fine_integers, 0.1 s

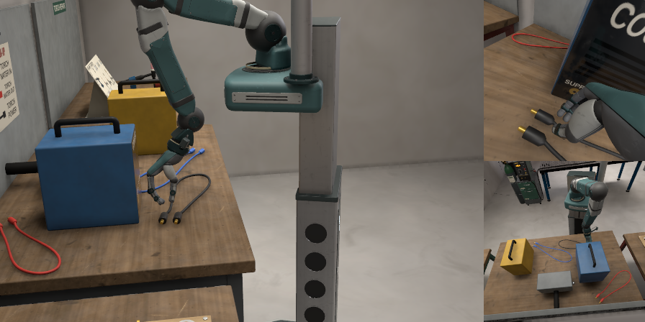R 319 196 906, -22 24 -95, 97 11 -20, 16, tips 15 31 124, 21 62 126, 4 62 125. Base. Camera -217 1565 1507, 21 -92 -32, -98 -21 -3
31928,19632,90591,-19061,-20670,-347,1564,1521,3137,12424,2110,6181,12559,417,6222,12518,0,0,0

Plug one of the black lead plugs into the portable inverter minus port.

32088,19499,90422,-19088,-20698,-407,1538,1472,3193,12383,2106,6207,12486,419,6250,12563,1,0,5
